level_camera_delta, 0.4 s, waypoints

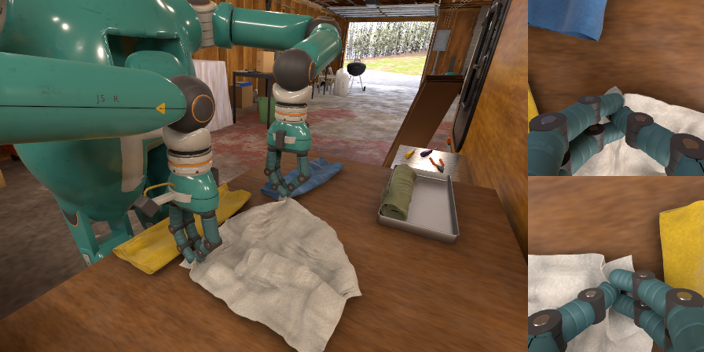R -98 302 367, 0 100 1, -79 -1 62, 0, tips 0 -6 146, 12 3 146, -12 4 146. L 54 268 530, 0 100 0, 84 0 -54, 0, tips 0 5 145, 12 -2 146, -12 2 144. Base. Camera 1138, 1 41 91, 100 -3 0

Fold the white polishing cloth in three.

R503496498t500529480i500479487m500479487 L499500500500500500501t500474482i500521487m500515490 B500500500
